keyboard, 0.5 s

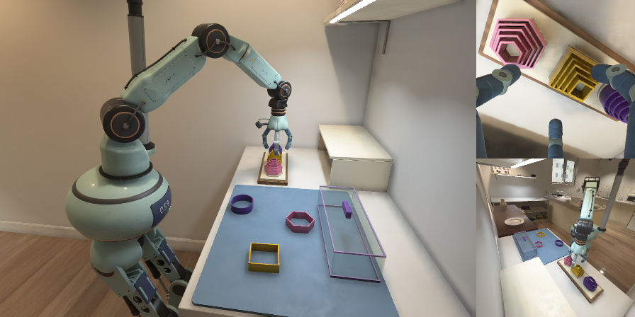R 160 410 1101, -1 100 0, 16 0 99, 85, tips 0 -50 147, 44 25 147, -44 25 147. Base. Camera 525, -1 38 92, 100 2 0

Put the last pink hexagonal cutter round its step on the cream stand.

> d5 f4 s119
